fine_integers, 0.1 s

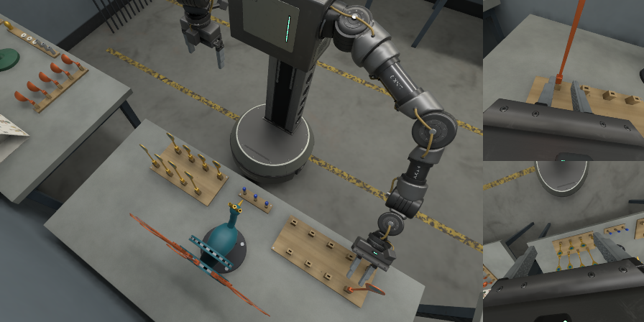R 380 -71 414, 0 0 -100, 0 100 0, 110. L 613 675 71, 88 3 -47, 4 -100 1, 30. Base. Camera 841 430 1031, -33 -28 -90, -59 81 -4
38023,-7065,41406,-6,-31415,5,11000,61272,67463,7094,-26794,-659,-16190,3046,0,0,0

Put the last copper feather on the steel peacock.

38035,-7109,41378,-7,-31418,6,11000,62801,68353,5681,-26699,-601,-16103,3047,1,1,-4
